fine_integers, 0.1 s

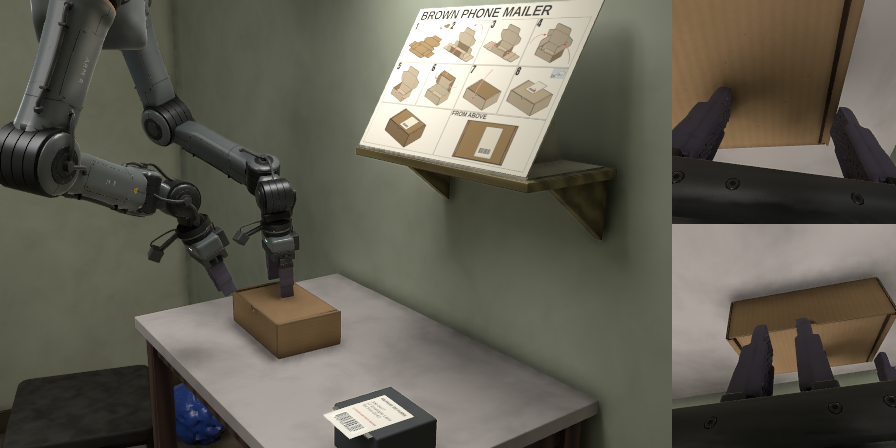R 210 -67 143, 40 11 -91, -26 96 0, 24. L 348 67 91, 6 11 -99, -10 99 10, 89. Base. Camera 66 -1388 616, 26 93 -25, 96 -27 0
20995,-6707,14317,-3624,26913,741,2350,34849,6656,9092,-1502,30651,1601,8945,0,0,0

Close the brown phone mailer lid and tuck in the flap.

20875,-6840,14400,-3605,26840,750,2350,34269,6857,8880,-1567,30638,1627,8992,-2,-5,0
